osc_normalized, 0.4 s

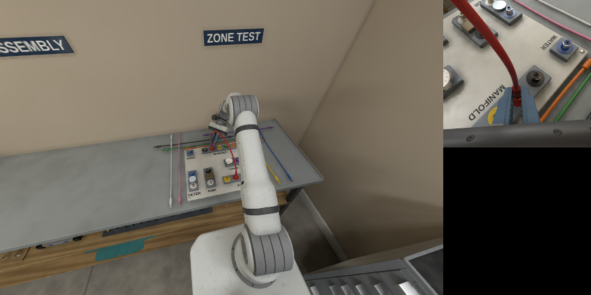R 623 43 58, -50 48 -72, 68 73 1, 10. Base. Head -13 46. Camera 2 132 674, 68 -16 -72, -22 -97 0

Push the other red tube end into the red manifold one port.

[-0.001, -0.005, 0.006, 0.011, -0.002, 0.000, 0.56, 0.000, 0.000, 0.000, 0.000, 0.000]
